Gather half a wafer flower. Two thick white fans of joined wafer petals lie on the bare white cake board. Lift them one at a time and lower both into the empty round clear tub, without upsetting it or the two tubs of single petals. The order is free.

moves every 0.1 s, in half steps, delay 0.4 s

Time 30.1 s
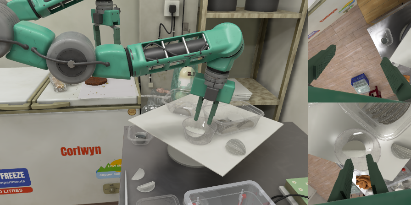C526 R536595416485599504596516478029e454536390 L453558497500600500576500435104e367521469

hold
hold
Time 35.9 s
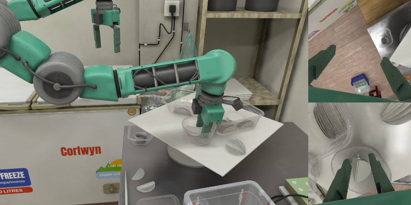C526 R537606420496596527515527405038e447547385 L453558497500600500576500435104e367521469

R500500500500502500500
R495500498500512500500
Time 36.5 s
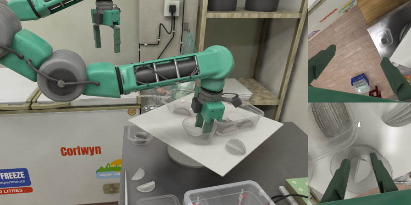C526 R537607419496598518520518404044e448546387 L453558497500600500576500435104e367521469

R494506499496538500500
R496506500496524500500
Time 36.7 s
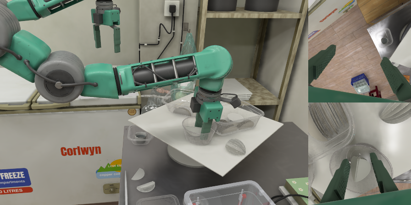C526 R536607419497598518513518403044e446547386 L453558497500600500576500435104e367521469

R495504502
hold
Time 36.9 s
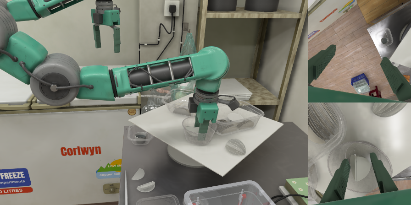C526 R536607419500598520501520402044e443549386 L453558497500600500576500435104e367521469

hold
hold
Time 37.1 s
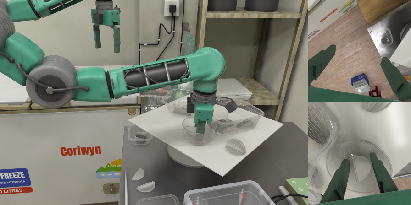C526 R535608419502598518487518402044e442550386 L453558497500600500576500435104e367521469

R503498503504500500500
R504494506509500500495
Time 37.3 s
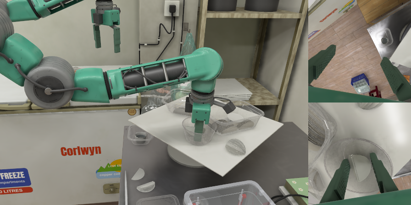C526 R534608419503598517483517403044e441550386 L453558497500600500576500435104e367521469

R504490506517498497500
R504490506524498495500
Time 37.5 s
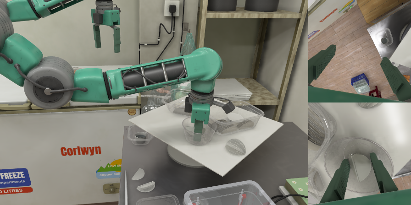C526 R534608419503598517483517403044e441550386 L453558497500600500576500435104e367521469

R501496503519498497500
hold
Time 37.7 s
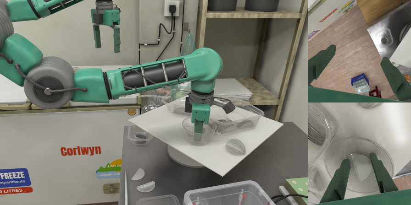C526 R534608419503598519483519403044e441550386 L453558497500600500576500435104e367521469

R502498501
hold
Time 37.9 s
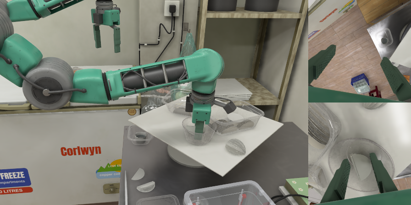C526 R535607420504597525485526405041e440551385 L453558497500600500576500435104e367521469

hold
hold
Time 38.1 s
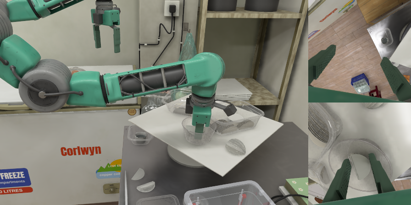C526 R535607420505595531485531406039e439551384 L453558497500600500576500435104e367521469

hold
hold
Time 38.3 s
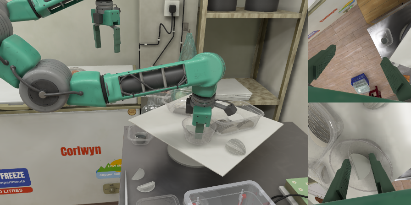C526 R535607420505595531485531406039e439551384 L453558497500600500576500435104e367521469

hold
hold
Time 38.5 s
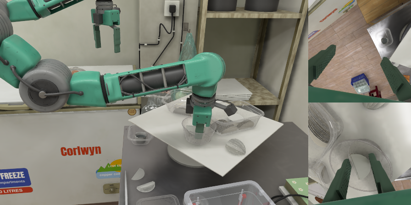C526 R535606420505595531485531406039e439551384 L453558497500600500576500435104e367521469

hold
R500500500503500499495
R502496501510500498500
R502494501516500498500
R502492501514498498500
hold
R500498500
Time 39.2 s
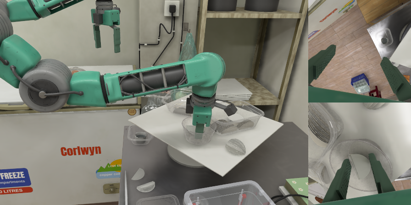C526 R535606420505595532485532406039e439551383 L453558497500600500576500435104e367521469

hold
hold
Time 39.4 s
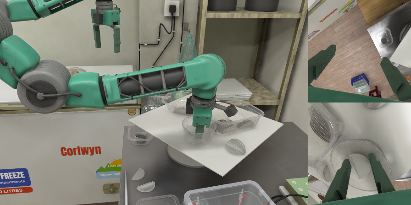C526 R535606420505593536486537408038e439552383 L453558497500600500576500435104e367521469

hold
hold
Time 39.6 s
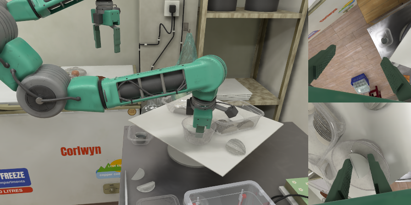C526 R536605420506592539487540409034e438554382 L453558497500600500576500435104e367521469

hold
hold
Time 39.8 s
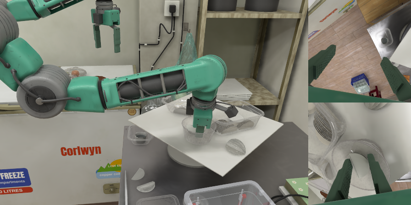C526 R535605420506592539487540409034e438554382 L453558497500600500576500435104e367521469

hold
R500502500499492497500
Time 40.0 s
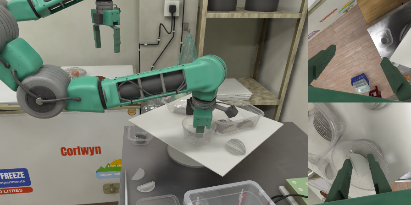C526 R535605420506592539487540409034e438554382 L453558497500600500576500435104e367521469

R499500502499486493496
hold
R497500501
R498500499500498500500
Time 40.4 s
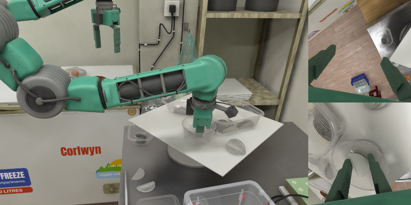C526 R535605420506592539487540409034e438554382 L453558497500600500576500435104e367521469

hold
hold
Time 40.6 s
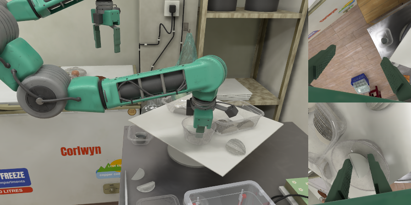C526 R535605420506592539492539408034e438554382 L453558497500600500576500435104e367521469

hold
hold
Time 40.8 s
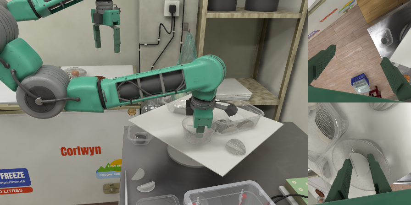C526 R535605420506592539494539408034e438555382 L453558497500600500576500435104e367521469

R500496500497496501500
R500488500496490500500
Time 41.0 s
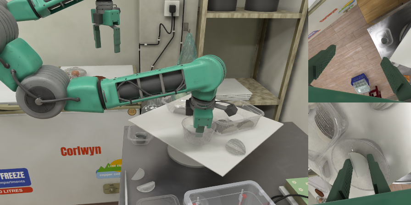C526 R535605420506592539494539408032e438555382 L453558497500600500576500435104e367521469

R503474499493480501500
R502464496488472501500
R504460495483462499500
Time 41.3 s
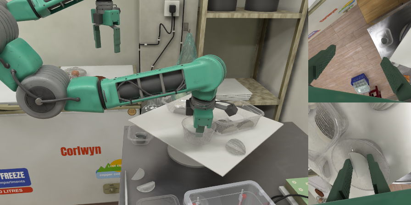C526 R535605420506592539495539408032e438555382 L453558497500600500576500435104e367521469

R502466495478454499500
R504482495477446497500
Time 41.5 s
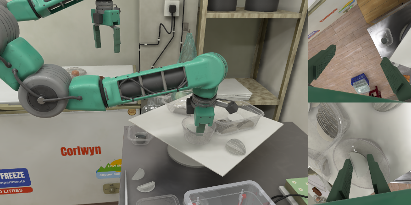C526 R535604420504593538499538407032e439554383 L453558497500600500576500435104e367521469

R505500494476444494500
R506518492477442492500
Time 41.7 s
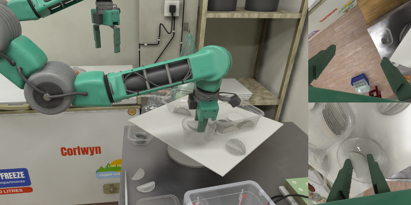C526 R535600420500594534509533406032e442552383 L453558497500600500576500435104e367521469

R505528494479446493500
R505528494482456492500
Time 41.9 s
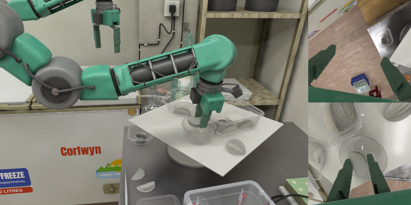C526 R536597419496597526525526407032e446550385 L453558497500600500576500435104e367521469

R504526495488468492500
R501522498494482495500
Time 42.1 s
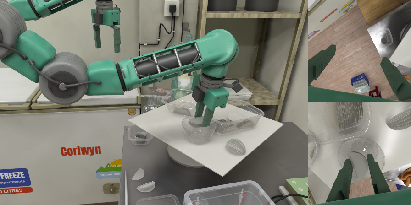C526 R536597419494598517544518412032e448548387 L453558497500600500576500435104e367521469

R501518498497492497500
hold
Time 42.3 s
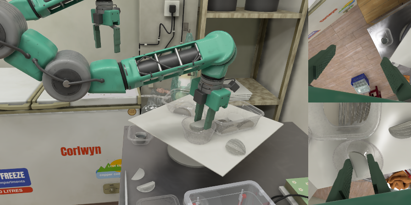C526 R537600418494599509560511420032e450547388 L453558497500600500576500435104e367521469

hold
R500500500
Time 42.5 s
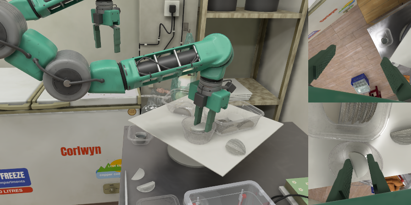C526 R537603418495600505567507426032e449547389 L453558497500600500576500435104e367521469

hold
hold
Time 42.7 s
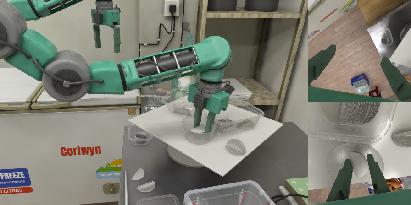C526 R537604418496600504569505428032e449548389 L453558497500600500576500435104e367521469

R500500500500500500504
hold
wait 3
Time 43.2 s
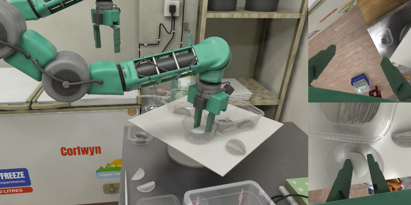C526 R537604417497600504569505428032e449548389 L453558497500600500576500435104e367521469

hold
hold
hold
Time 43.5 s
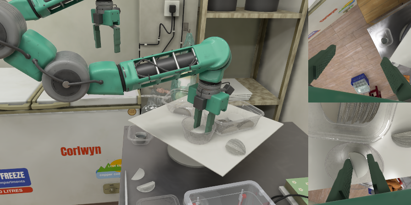C526 R537604417497600504569505428032e449548389 L453558497500600500576500435104e367521469

hold
R500492500
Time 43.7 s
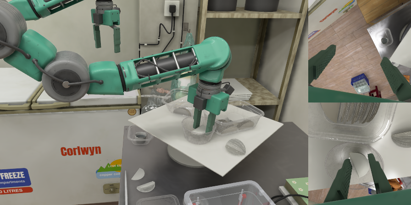C526 R537604417497600504569505428036e449548389 L453558497500600500576500435104e367521469

R500482500
R500470500
R503462499500498500503
R511454496501484503500
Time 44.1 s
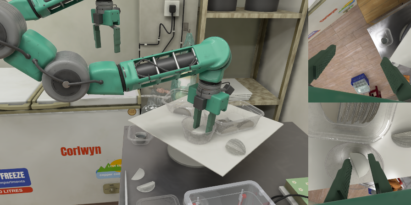C526 R537604417497600504569505428036e449548389 L453558497500600500576500435104e367521469

R519450491501468503500
R528462486501452503500
